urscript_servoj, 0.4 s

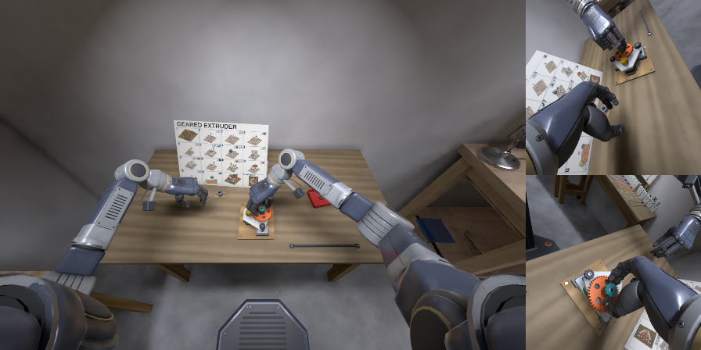R joints 16 53 -69 62 84 -79 -79, 468 4 103, 0 -1 -100, -40 92 -1, 36, tips 15 21 125, 24 72 125, 6 72 125, -10 40 66, -22 40 59. L joints 65 47 -71 81 77 -80 -65, 477 259 127, 0 0 -100, -35 94 0, 39, tips 15 -20 124, 24 -74 125, 6 -73 125, -10 -40 66, -22 -39 60. Torso joints 716. Base. Head 0 50. Camera 111 1 733, 64 0 -77, 0 -100 0
servoj([0.2828, 0.9203, -1.2017, 1.0752, 1.4600, -1.3826, -1.3719]) # right
rq_move(160) # right
set_thumb([0.015, 0.021, 0.125]) # right
set_index([0.024, 0.072, 0.125]) # right
set_middle([0.006, 0.072, 0.125]) # right
set_ring([-0.010, 0.040, 0.066]) # right
set_little([-0.022, 0.040, 0.059]) # right
servoj([1.1317, 0.8163, -1.2471, 1.4087, 1.3453, -1.3958, -1.1335]) # left
rq_move(152) # left
set_thumb([0.015, -0.020, 0.124]) # left
set_index([0.024, -0.074, 0.125]) # left
set_middle([0.006, -0.073, 0.125]) # left
set_ring([-0.010, -0.040, 0.066]) # left
set_little([-0.022, -0.039, 0.060]) # left
set_torso([0.716])
set_base([0.000, 0.000, 0.0000])
set_head([-0.0003, 0.8727])

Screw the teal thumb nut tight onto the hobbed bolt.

servoj([0.0293, 1.0631, -1.1859, 0.7111, 1.5620, -1.6563, -1.9565]) # right
rq_move(161) # right
set_index([0.024, 0.071, 0.125]) # right
set_little([-0.021, 0.039, 0.060]) # right
servoj([1.1334, 0.8153, -1.2482, 1.4133, 1.3439, -1.3965, -1.1307]) # left
set_little([-0.021, -0.039, 0.059]) # left
